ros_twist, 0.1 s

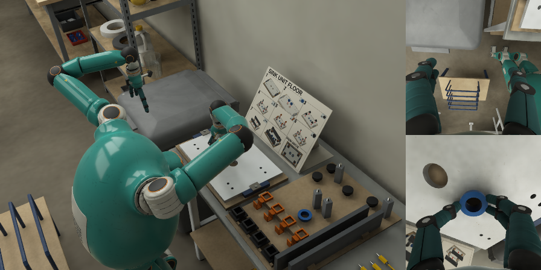R 445 122 914, 5 5 -100, -64 77 1, 42, tips 0 -30 145, 12 29 146, -12 29 146. L 221 454 1076, 0 0 -100, 0 -100 0, 126, tips 0 75 145, 12 -74 147, -12 -74 147. Base. Camera -206 -1105 2158, 32 70 -64, 87 -48 -9

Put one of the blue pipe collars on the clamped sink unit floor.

right_twist: {linear: {x: 0.003, y: 0.002, z: -0.013}, angular: {x: -0.17, y: 0.18, z: 0.00}}
right_gripper: {position: 0.027}
right_thumb: {thumb_x: 0.000, thumb_y: 0.000, thumb_z: 0.000}
right_index: {index_x: 0.000, index_y: 0.000, index_z: 0.000}
right_middle: {middle_x: 0.000, middle_y: 0.000, middle_z: 0.000}
left_twist: {linear: {x: 0.000, y: 0.000, z: 0.000}, angular: {x: 0.00, y: 0.00, z: 0.00}}
left_gripper: {position: 0.126}
left_thumb: {thumb_x: 0.000, thumb_y: 0.000, thumb_z: 0.000}
left_index: {index_x: 0.000, index_y: 0.000, index_z: 0.000}
left_middle: {middle_x: 0.000, middle_y: 0.000, middle_z: 0.000}
cmd_vel: {linear: {x: 0.000, y: 0.000}, angular: {z: 0.00}}
